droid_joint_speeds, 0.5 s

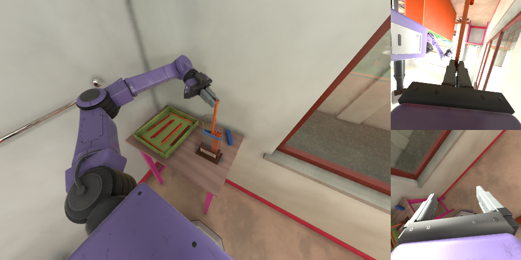R joints 137 136 88 141 43 124 -7, 299 -480 293, 58 -6 -81, -46 -84 -27, 94. L joints 102 66 83 87 135 104 64, 480 214 359, -26 -92 -28, 96 -27 -1, 9. Torso joints 773. Base. Head 35 49. Camera 114 45 658, 54 38 -75, 57 -82 0

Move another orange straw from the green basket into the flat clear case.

[0.00, 0.00, 0.00, 0.00, 0.00, 0.00, 0.00, 0.00, -0.31, -0.02, -0.18, -0.01, 0.03, -0.19, -0.37, 0.91, 0.000, 0.000, 0.000, 0.000, 0.00, 0.00]
